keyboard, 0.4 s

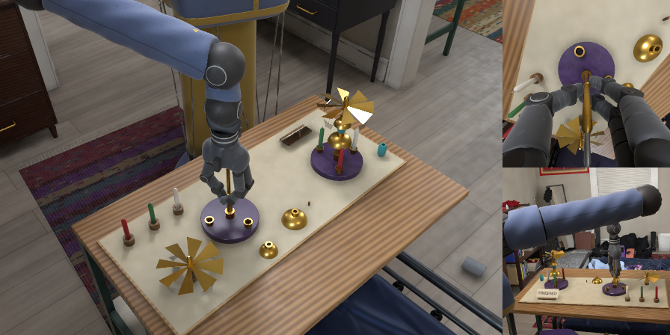R -56 885 831, 0 100 0, 92 0 -40, 0, tips 0 -13 175, 15 13 179, -15 -2 173. Base. Camera 1800, 0 69 72, 100 0 0

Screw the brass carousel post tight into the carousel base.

> a4 w5 e41
